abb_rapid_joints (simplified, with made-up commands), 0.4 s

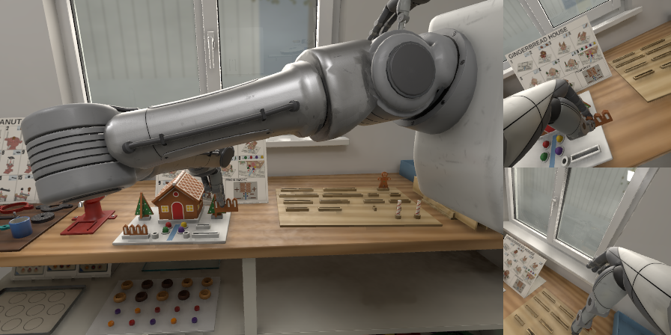R joints 97 57 -41 109 -103 93 -106, 539 -53 1395, 17 28 -94, 98 4 19, 104, tips 9 -10 133, 25 112 135, 7 113 135, -11 113 131. L joints -15 80 -6 127 57 -41 39, 483 443 959, 1 -22 -98, -99 9 -4, 0, tips 17 -41 134, 19 -59 135, 7 -48 68, -12 -47 60. Torso joints 790. Base. Camera -309 477 1281, 95 -15 -27, -16 -99 -2
T_ROB_R: MoveAbsJ [97.1,57.4,-41.1,109.2,-103.0,92.8,-106.1], v10, fine, tool0;
T_ROB_R: g_MoveTo 103.7;
T_ROB_R: Set_thumb [8.8,-10.0,133.1];
T_ROB_R: Set_index [24.9,112.2,134.9];
T_ROB_R: Set_middle [6.5,112.7,135.3];
T_ROB_R: Set_ring [-11.4,113.1,131.3];
T_ROB_L: MoveAbsJ [-14.9,79.9,-5.8,127.3,56.8,-40.6,39.4], v10, fine, tool0;
T_ROB_L: g_MoveTo 0.0;
T_ROB_L: Set_thumb [17.1,-41.2,133.6];
T_ROB_L: Set_index [18.6,-58.7,135.3];
T_ROB_L: Set_middle [6.9,-48.4,67.9];
T_ROB_L: Set_ring [-11.6,-47.0,60.2];
Set_torso [789.5];
Set_base [0.0,0.0,0.0];

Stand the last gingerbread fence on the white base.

T_ROB_R: MoveAbsJ [97.1,57.5,-41.1,109.2,-103.0,92.8,-106.2], v10, fine, tool0;
T_ROB_L: MoveAbsJ [-21.0,82.9,-4.5,119.2,67.3,-30.7,27.0], v200, fine, tool0;
T_ROB_L: Set_thumb [18.7,-56.5,127.8];
T_ROB_L: Set_index [20.7,-42.9,128.4];
T_ROB_L: Set_middle [6.9,-47.7,68.2];
T_ROB_L: Set_ring [-11.6,-47.1,60.2];
Set_base [0.1,-0.2,0.0];
